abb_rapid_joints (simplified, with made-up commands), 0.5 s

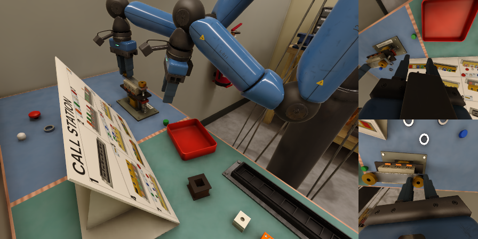R joints -10 33 74 0 -107 133, 616 -123 137, 0 0 -100, 84 -55 0, 28. L joints -22 3 123 0 -111 -148, 440 72 159, 22 -9 -97, -16 98 -12, 45. Torso joints 800. Base. Camera 404 579 440, -1 -80 -60, -100 -2 5
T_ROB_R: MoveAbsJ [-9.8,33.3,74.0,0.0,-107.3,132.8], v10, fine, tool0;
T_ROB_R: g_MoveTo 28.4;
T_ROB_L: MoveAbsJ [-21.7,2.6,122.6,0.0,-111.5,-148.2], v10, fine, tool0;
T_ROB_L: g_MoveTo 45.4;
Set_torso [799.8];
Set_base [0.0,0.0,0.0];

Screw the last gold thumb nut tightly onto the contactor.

T_ROB_R: MoveAbsJ [-9.7,33.3,73.9,0.0,-107.2,157.8], v10, fine, tool0;
T_ROB_R: g_MoveTo 43.4;
Set_base [-0.1,0.0,0.0];
